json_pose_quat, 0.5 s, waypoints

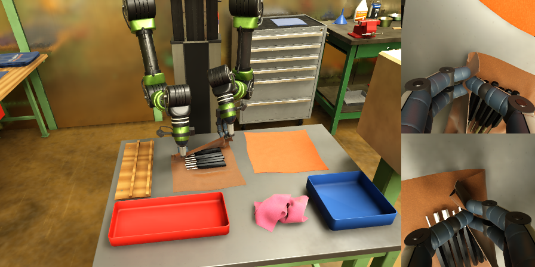R 497 -38 900, -31 -3 -95, -94 -11 31, 0, tips 0 -3 141, 12 6 145, -12 6 145. L 421 124 919, -9 -4 -100, 91 41 -9, 0, tips 0 5 142, 12 -6 144, -12 -6 144. Base. Camera 1395 76 1560, -84 -4 -54, -3 100 -4
{"right": {"position": [0.497, -0.038, 0.900], "rotation": [0.116, 0.739, -0.656, -0.106], "gripper": 0.000, "thumb": [0.000, -0.003, 0.141], "index": [0.012, 0.006, 0.145], "middle": [-0.012, 0.006, 0.145]}, "left": {"position": [0.421, 0.124, 0.919], "rotation": [0.026, -0.540, -0.841, 0.040], "gripper": 0.000, "thumb": [0.000, 0.005, 0.142], "index": [0.012, -0.006, 0.144], "middle": [-0.012, -0.006, 0.144]}, "base": [0.000, 0.000, 0.000]}

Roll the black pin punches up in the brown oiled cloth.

{"right": {"position": [0.502, -0.043, 0.900], "rotation": [0.105, 0.726, -0.673, -0.096], "thumb": [0.000, 0.013, 0.132], "index": [0.012, -0.008, 0.137], "middle": [-0.012, -0.009, 0.137]}, "left": {"position": [0.451, 0.136, 0.912], "rotation": [0.046, -0.581, -0.810, 0.064], "thumb": [0.000, -0.012, 0.132], "index": [0.012, 0.009, 0.137], "middle": [-0.012, 0.009, 0.137]}}
